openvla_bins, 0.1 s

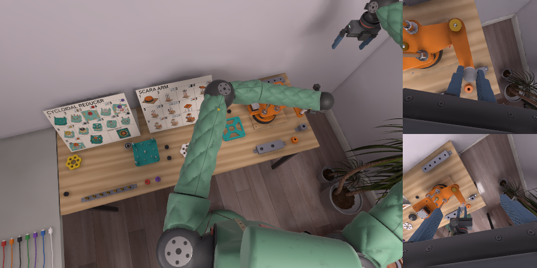R 649 -391 1013, 0 35 94, 100 3 -1, 110. L 563 -140 1230, 8 2 100, 97 25 -9, 24. Base. Camera 1329, 0 -35 -94

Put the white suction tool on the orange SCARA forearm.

128 128 128 128 128 128 255 128 129 130 128 128 128 0 128 128 128
